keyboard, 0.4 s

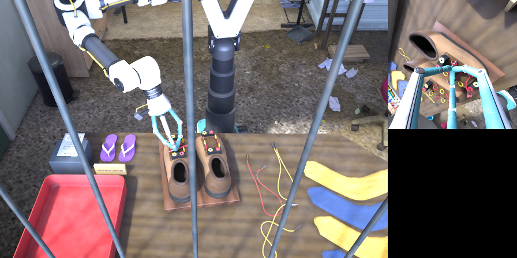R -85 913 790, 29 90 -32, -16 37 91, 1, tips 0 -9 199, 3 3 199, -6 4 198. Base. Camera 1835, -1 72 69, 100 2 0

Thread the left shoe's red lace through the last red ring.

> a2 f4 s2 k3 e4 j16 x1
